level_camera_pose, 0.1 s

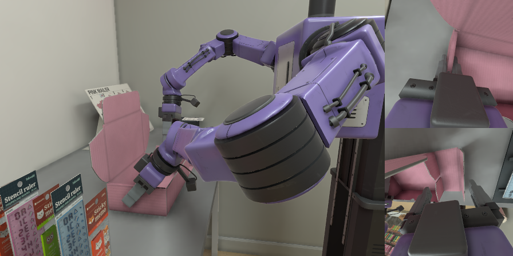R -78 253 892, -4 97 -24, 18 25 95, 94. L -155 319 593, -65 75 13, 19 0 98, 14. Base. Camera 358, 0 23 97, 100 1 0
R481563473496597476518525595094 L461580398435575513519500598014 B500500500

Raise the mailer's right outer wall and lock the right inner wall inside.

R479571469496597475520525595094 L460584398436575514521499598009 B500500501
